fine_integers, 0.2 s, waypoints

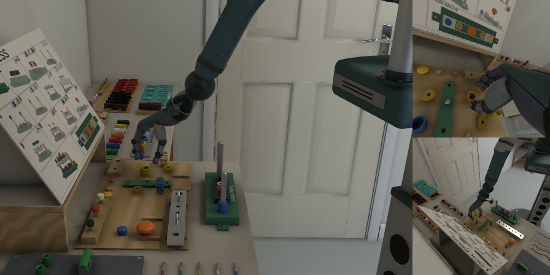R 351 575 50, -17 19 -97, 74 67 0, 37, tips 15 21 124, 23 73 126, 6 72 126. Base. Camera -768 759 558, 89 -27 -37, -28 -96 3
35132,57549,5034,-11824,-26486,-1542,3681,1510,2100,12427,2337,7318,12586,599,7244,12567,0,0,0

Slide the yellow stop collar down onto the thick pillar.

35030,57662,4729,-11804,-26480,-1544,3691,1526,2130,12396,2333,7256,12540,600,7282,12512,4,1,4
